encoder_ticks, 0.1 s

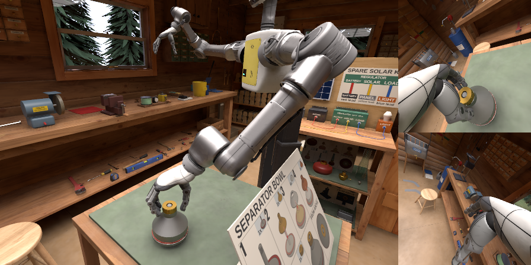R joints 63 74 -21 109 -105 99 -139, 564 -300 570, 1 0 -100, 100 0 1, 104, tips 9 -10 133, 25 112 135, 7 113 135, -11 113 131. L joints 33 86 -82 82 -31 3 126, 534 578 118, 0 0 -100, -100 7 0, 55, tips 13 -17 133, 24 -87 135, 6 -88 135, -12 -84 131. Torso joints 884. Base. Camera 522 1078 525, -12 -94 -33, -99 12 2
2762,2891,1811,3285,853,3170,467,104,9,-10,133,25,112,135,7,113,135,-11,113,131,2419,3031,1110,2986,1696,2086,3480,55,13,-17,133,24,-87,135,6,-88,135,-12,-84,131,884,0,0,2048

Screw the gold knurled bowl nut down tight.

2761,2891,1811,3285,853,3170,468,104,9,-10,133,25,112,135,7,113,135,-11,113,131,2427,3036,1103,2990,1697,2088,3483,52,13,-17,134,25,-85,135,7,-86,135,-12,-85,131,884,0,0,2048
